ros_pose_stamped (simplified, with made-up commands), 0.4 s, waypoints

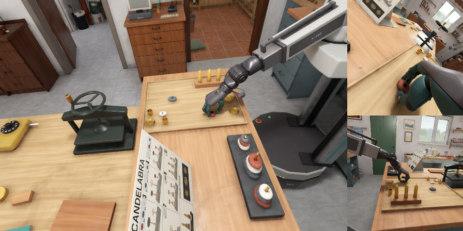R 600 309 819, 0 0 -100, 93 37 0, 29, tips 16 29 120, 23 75 123, 6 73 122, -8 31 74, -17 31 65. Base. Camera 633 1006 1532, 17 -67 -72, -98 -15 -9
pose: {position: {x: 0.6005, y: 0.3094, z: 0.8188}, orientation: {x: -0.561, y: -0.828, z: -0.001, w: 0.000}}
gripper: {position: 0.0295}
thumb: {thumb_x: 0.0162, thumb_y: 0.0295, thumb_z: 0.1196}
index: {index_x: 0.0231, index_y: 0.0749, index_z: 0.1230}
middle: {middle_x: 0.0063, middle_y: 0.0731, middle_z: 0.1216}
ring: {ring_x: -0.0083, ring_y: 0.0306, ring_z: 0.0740}
little: {little_x: -0.0170, little_y: 0.0311, little_z: 0.0653}
base: {forward: 0.0000, left: 0.0000, turn_left: 0.000}

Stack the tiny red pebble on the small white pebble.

pose: {position: {x: 0.6006, y: 0.3094, z: 0.8190}, orientation: {x: -0.561, y: -0.828, z: 0.000, w: 0.000}}
gripper: {position: 0.0324}
thumb: {thumb_x: 0.0152, thumb_y: 0.0259, thumb_z: 0.1220}
index: {index_x: 0.0239, index_y: 0.0708, index_z: 0.1228}
middle: {middle_x: 0.0063, middle_y: 0.0712, middle_z: 0.1231}
ring: {ring_x: -0.0084, ring_y: 0.0309, ring_z: 0.0770}
little: {little_x: -0.0181, little_y: 0.0322, little_z: 0.0707}
base: {forward: 0.0000, left: -0.0002, turn_left: 0.000}
